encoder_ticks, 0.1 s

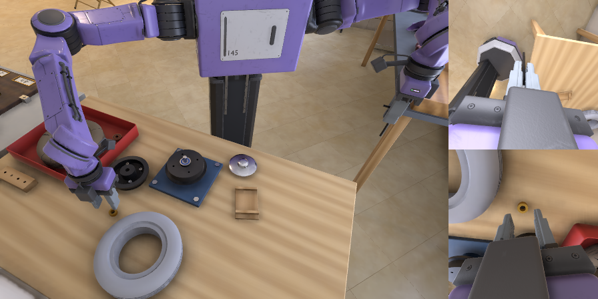R joints 108 74 56 94 -61 -87 55, 487 -448 58, 0 0 -100, -21 -98 0, 36. L joints 137 67 52 116 -38 -108 133, 440 300 227, 0 0 -100, 83 -56 0, 8. Torso joints 712. Base. Camera 872 -207 637, -67 12 -73, 15 99 2
3274,2889,2685,3114,1358,1061,2678,36,3610,2811,2637,3363,1619,821,3557,8,712,0,0,2048

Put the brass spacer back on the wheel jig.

3262,2885,2681,3113,1348,1081,2673,36,3611,2811,2637,3363,1620,820,3557,0,712,0,0,2048
